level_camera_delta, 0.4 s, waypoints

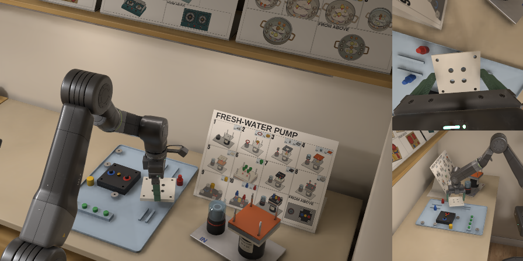R -80 1150 1380, 6 100 0, -3 0 -100, 110. Base. Camera 1219, 2 56 83, 100 -4 0

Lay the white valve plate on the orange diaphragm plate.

R594415428500527501490
